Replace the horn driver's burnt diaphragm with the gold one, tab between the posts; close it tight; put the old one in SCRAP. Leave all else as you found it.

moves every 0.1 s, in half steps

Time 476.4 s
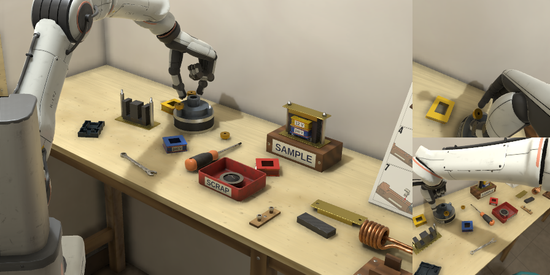C526 R490677694500600499581500559018t522539676i521595678m509562599r486558590l469556580e430590577

R501496498502442501500m500500503r500500503l500500502
R503496499504452501500m500500503l500500502
R503498499504466501500m500500503r500500502l501500502
R501500498502480501500m500500503l501500502
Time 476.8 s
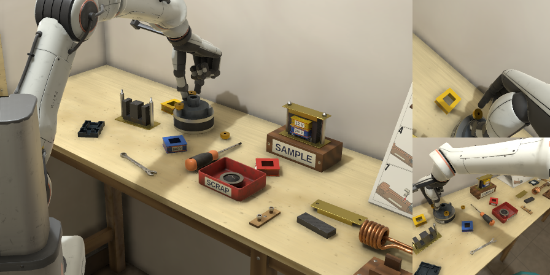C526 R490678694500600499555500584018t522539676i521595678m509561602r486558593l469556583e433588573

Rm500500503
Rl500499501
hold
R499496497502500501500i500499500
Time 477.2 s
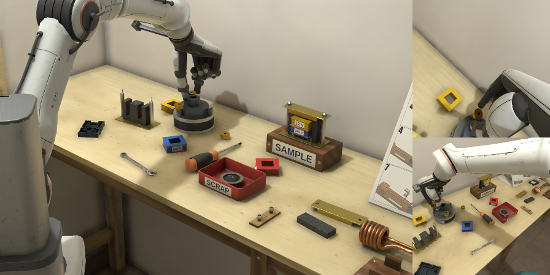C526 R490678694500600500552500585018t522539676i521595678m509561605r486558594l470555584e433588573

Rt500504500i500495500
hold
R498498499500502500500t500504500i500495500
Rt499504500i500494500
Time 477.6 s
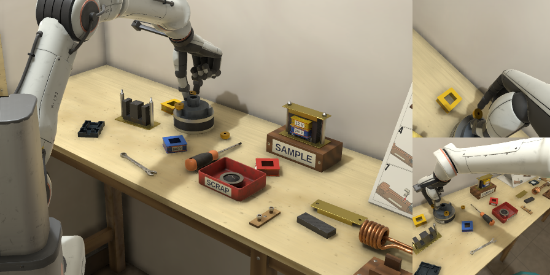C526 R490678694500600500553500585012t522543676i522590678m509561605r486558594l469555585e433588573

R498498499500502500500t500503500
R499498497500502500500t500504500i500499499
R499498497500512500500t501503499i501495498
R499498497500528500500t501507498i502490497m500500496r500500496l501501497
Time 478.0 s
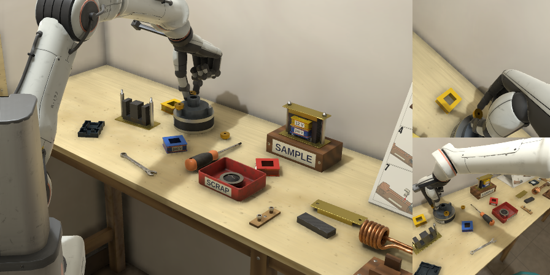C526 R490678694500600500556500583009t521544677i522588678m509562605r486558594l469555585e433588573

R499498497500542500500t501511496i502486496l501501496
R499498497500552500500t501511497m500500495r500500496
R499498497500560500500m500500495r500500496l501501496
R499498497498570499500r500500496
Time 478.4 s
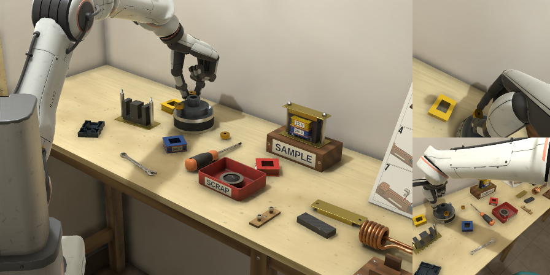C526 R490678694499600501583500556008t520545676i522587678m509562600r486558589l470556580e430590576

R499498497498578499500t503510498m500500496r500501496l501501497
R498498499498578499500m500500496r500501496l500501497
R498498499496576499500
R499498497496568501500t503512497m500500496r499501496l500501497
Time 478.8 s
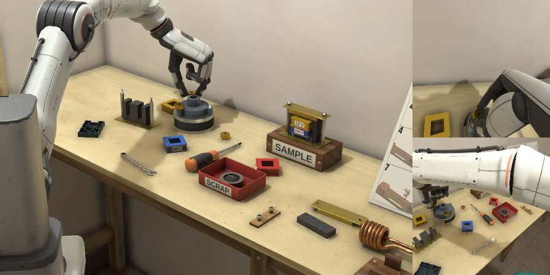C526 R491678694500600501600500501009t521544676i522586678m509562595r486558584l470558576e428601589

R499500497497560501500m500500496r499501496l500501497
R499500497498548499500
R499498497498536499500i502489497m500501497r500502498l500501498
R499500497497522501500
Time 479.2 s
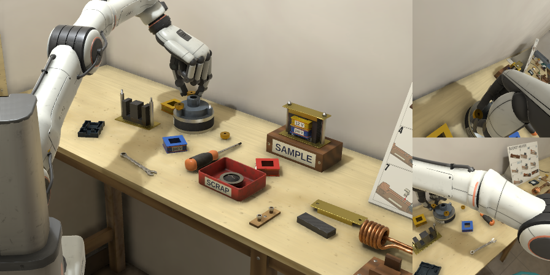C526 R490677694501600501594500465009t521544676i522586678m510562591r486559580l469559573e430617600

R499500497497510501500
hold
hold
hold
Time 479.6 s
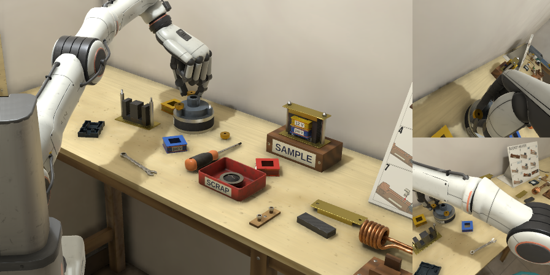C526 R490678694500600500592500461009t520545676i523586678m510563589r486560580l469560572e431622603

R499498497500498500500t504511497i501490497m500501499
R499498497500492500500t502505499i500495499
R501498498500482500500t499500500i501500500m500499500
R500498500500470500500t499499500i500501500m500499501
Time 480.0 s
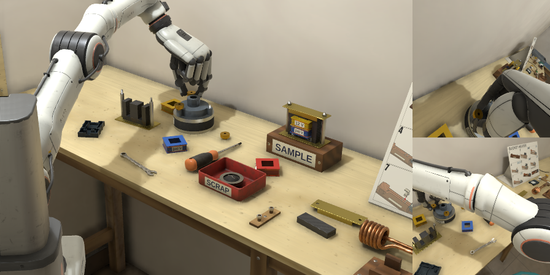C526 R490678694500600500594500467010t521544677i522587678m510564589r486560580l469560572e430618600

R499496497500458500500t500498500i500501500
R499496497503452499500t500498500i500502500
R499494497503444499500t500497500i500503500
R497494497503438499500t500497500i499505500m500498504r500497504l500499502
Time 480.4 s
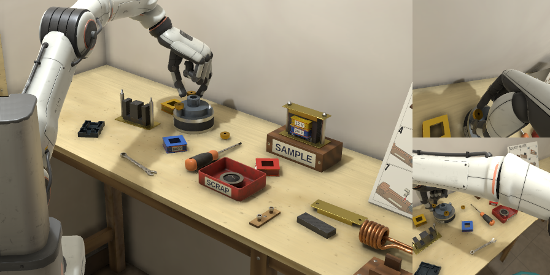C526 R490678694500600499600500503014t520541677i523589678m510563590r486560580l469560572e428602590

R499494497503438499500m499499510r500497509l501497508
R499494497504438501500t501499500i499503500m499498510r500497509l501498505
R499496497504436501500m500500504r500499504l501498508
R501496496503438499500m500500503r500500503l501499506
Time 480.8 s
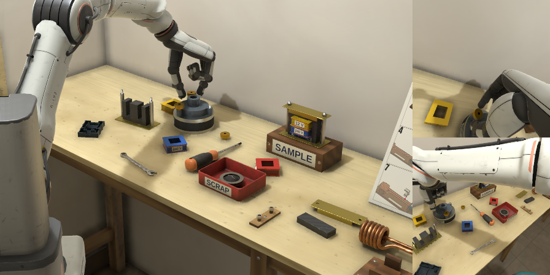C526 R490678694500600499587501549017t521539677i522594678m509561599r486557589l470557579e429591578

R501496498503440499500m500500503r500500503
R501496498504442501500m500499504l500500502
R503496497504452501500m500500503r500500503l500500501
R503498499504466501500m500501503
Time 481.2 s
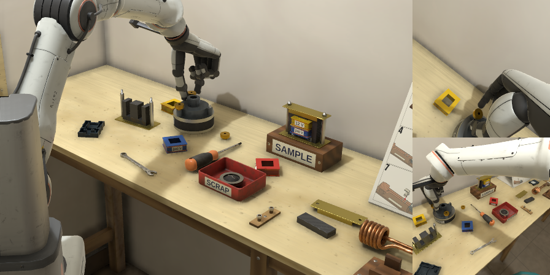C526 R490678694500600499560500580017t521539677i522595678m509560602r486557592l470556584e432588573

R500498500502480501500
Rm499501502
hold
hold
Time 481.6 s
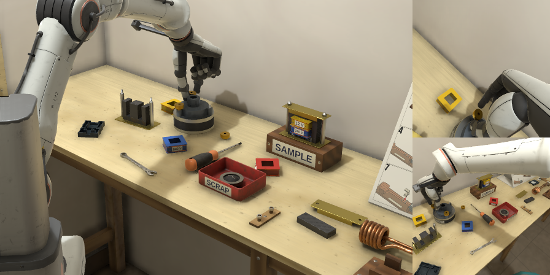C526 R490678694500600500552500585018t521539677i522595678m509561605r486557593l470556584e433588573

R499498497t500504500i500495500
Rt500505500i500494500
R499498497500502500500t500505500i500494500
Rt500504500i500494500
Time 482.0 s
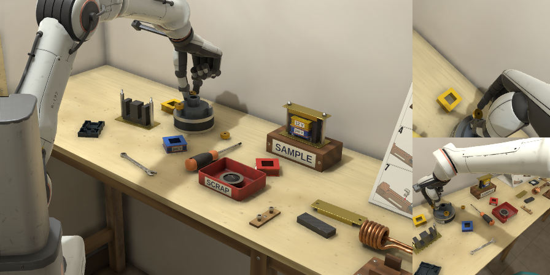C526 R490678694500600500553500585011t521543677i522589678m508561605r486557593l470556584e433588573

R499498497500502500500t500504500i500494500
R499498497500504500500t500499500i500497499
R499500497500516500500t501504499i501493498m500500499l500500499
R499500497500532500500t501509497i502489496m500500496r500501496l501500496
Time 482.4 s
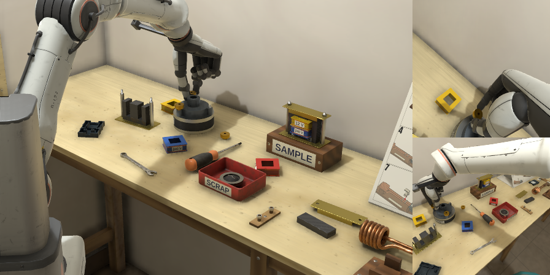C526 R490678694500600500558500582009t521544677i522588679m508562605r486557593l470556584e432588573

R499500497500546500500t501513496i502486496r500500496
R497498497500554500500m500500495r500500496l501501496
R499498497500562500500m500500495r499500496l501501496
R498498499498572499500r499500496
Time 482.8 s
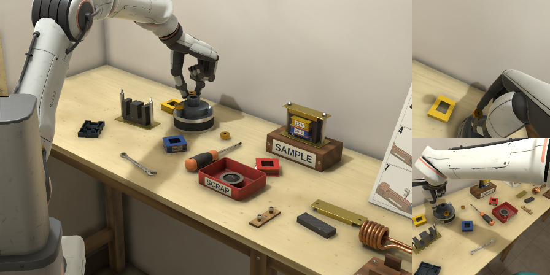C526 R490678694499600501585500553008t521546676i522587678m509562599r486557588l470557579e429590577

R498498499498580499500m500500496r500501496l500501497
R498498499498578499500m500500496r500501496l500501497
R499498497496574499500
R501500498496564501500t502512497i501488496m500500496r500501496l500501497
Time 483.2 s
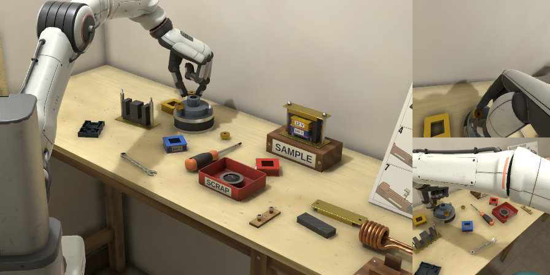C526 R490678694500600501600500498008t521545676i522586678m509562594r486558583l470558575e428602590

R500500500497556501500m500500496l500501497
R499498497497544501500
R499500497497534501500t503513497i502489497m500501497r499502499l500501499
R499500497498520499500
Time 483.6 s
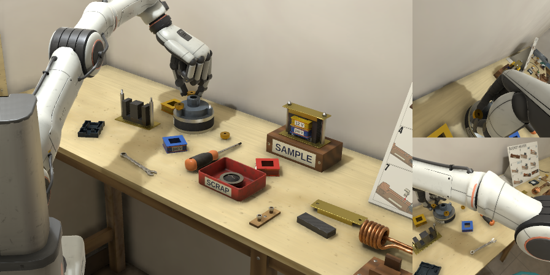C526 R491678694500600501593500463009t520544676i522586678m509563590r486559580l469559572e430619601

hold
Rm500501499r500502499
hold
Rt502511497i501490497r500501499
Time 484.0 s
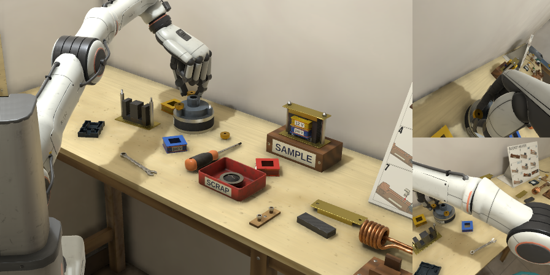C526 R490678694500600500592500461009t521545676i522586678m509564589r486561580l469560572e430622603

R501498498500494500500t501504499i501496499r500499500
R499498497500486500500t500499500i500501500m500499500
R499498497500472500500t500499500
R501496498500458500500t500498500i500502500
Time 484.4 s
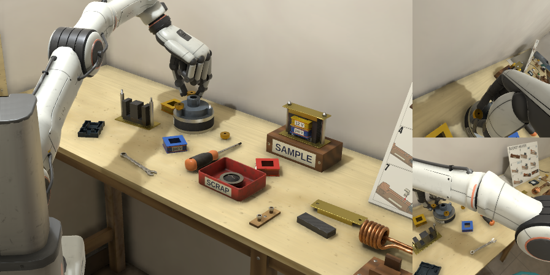C526 R490678694500600499596500472011t521543676i522588678m509563589r486560580l469560572e430615599

R499494497502452501500t500498500i500502500
R497494497502446501500t499496500i499505500m500500501r500500501l500500501
R497494497503440499500t500495500i499506500m500500505r500497504l500500504
R499494497504438499500t500498500i499504500m500496508r500498509l501497507
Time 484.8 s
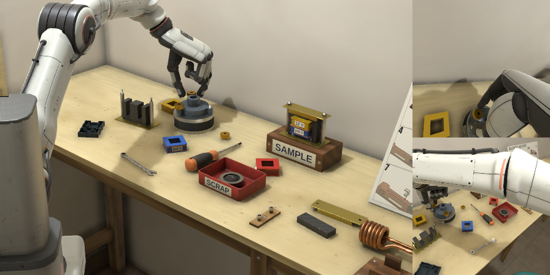C526 R490678694500600499599500512017t521539677i522592678m509563590r486559581l468560574e428599587

R501494498504438499500m500499510r500499506l501496508
R501496498503436499500m500500505r500499504l501497506
R499496497503436499500m500500504r500500503l500500502
R499496497504440501500m500500503l501500503
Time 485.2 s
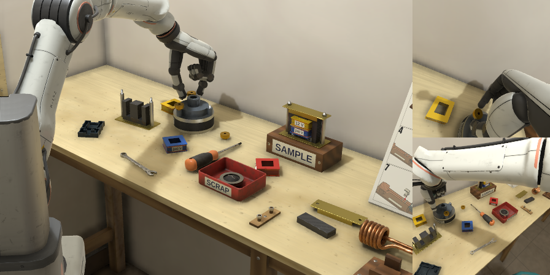C526 R490678694501600499582500557018t521539677i522594679m509561599r486557589l469556582e430590577

R501494498504444501500r500500503
R503496499502452501500m500500503r500500503
R501498498502462501500m500500503r500500503
R501500498504476501500m499500503l500500501
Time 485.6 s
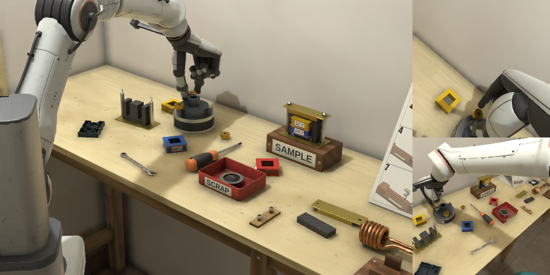C526 R490678694500600499556501583017t521539677i522594679m509560603r486557592l470556584e433588573

R501498498504490501500m499501502
Rm500501502
hold
Rm500501501
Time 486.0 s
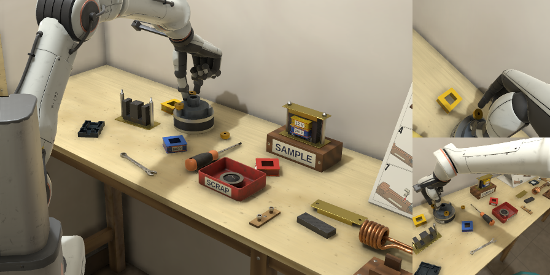C526 R490678694500600500552500585018t521539677i522594679m509561605r486558593l470556585e433588572

Rt500505500i500493500
hold
R499498497500502500500t500505500i500493499
Rt500504500i501493499
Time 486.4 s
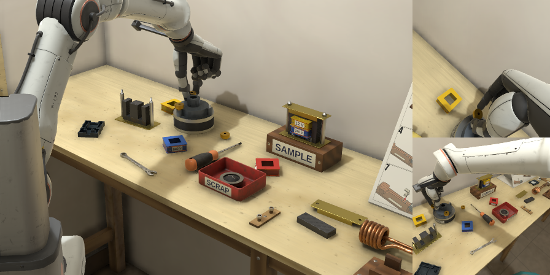C526 R490678694500600500553500585010t521544677i522589678m509562605r486558593l470556585e433588572

Rt500504500i500498499
R499498497500502500500t501503499i501494499m500500499l501500499
R499498497500510500500t501507498i502490497m500500496r500500496l501500496
R498498499500524500500t501511497i502485496m500499495
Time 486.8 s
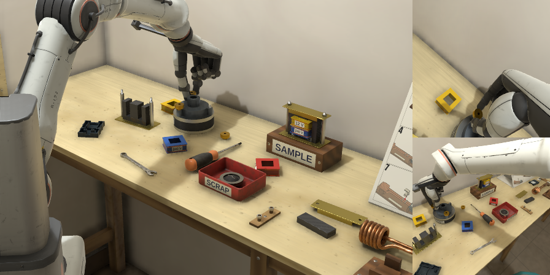C526 R490678694500600500558500582009t521545676i522587678m509562603r486557591l470556582e433588573

R496498499500538500500t501511497i502486496m500500495r500500496l501501496
R497498497500552500500t502512497m500500495r500500496l501501496
R499498497498558499500m500500496r499500496
R499498497498566499500m500500496r499501496l500501497
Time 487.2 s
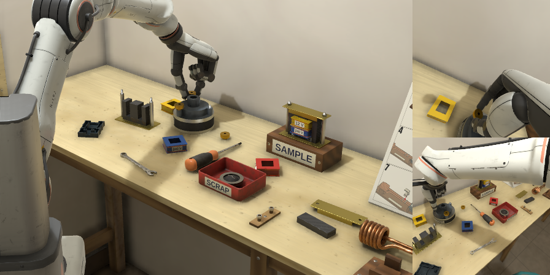C526 R490678694499600501585500553008t520545676i523587678m509562597r486557586l470557578e430589576

R499498497498576499500m500500496r500501496l500501497
R499500497498580499500
R498500499498578499500m500500496r500501496l500501497
R498498499496570501500m500500496l500501497
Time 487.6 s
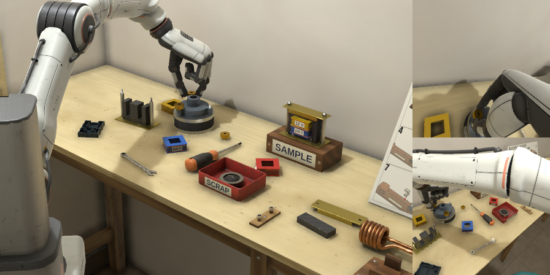C526 R490678694500600502600500498008t520545676i523586678m509562593r486558582l469558574e428599588

R499498497496560501500
R499500497498550499500t504512496m500501497r499502498
R499500497498540499500
R499500497497526501500
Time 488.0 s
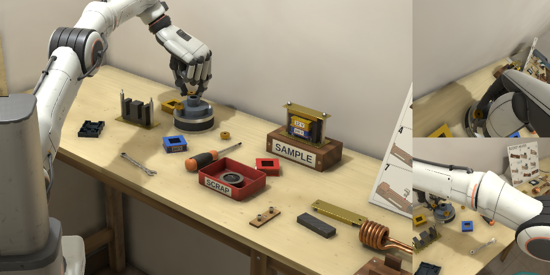C526 R490678694500600501593500464009t520545676i523586678m509563589r486560580l469559573e430617600

R499500497497512501500
R499498497
hold
hold
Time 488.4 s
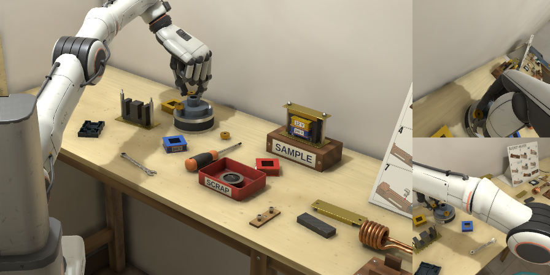C526 R490678694500600500592500461009t520545676i523586678m509563589r486560580l469559573e431623603

R499498497500492500500t503508499i501493498
R499498497500482500500t500501500i500499500
R499496497500470500500t500499500i500501500
R501496498502458501500t499499500i500501500
